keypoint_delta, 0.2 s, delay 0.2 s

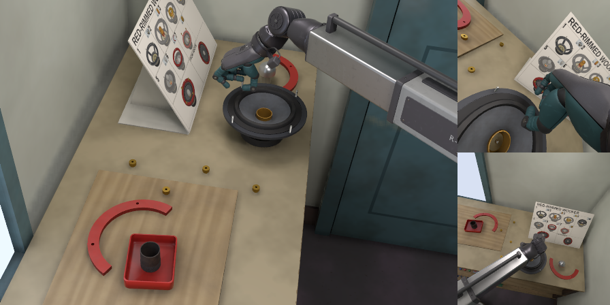R 79 929 1187, 5 100 1, -98 5 19, 13, tips 18 25 104, 17 70 105, 7 36 87, -8 31 78, -18 32 70. Base. Camera 1059, 5 70 72, 100 -7 0

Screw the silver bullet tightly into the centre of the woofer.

R499478500505500498496501500t500499500i500500500m500500500r500500499l500500500 B500500500
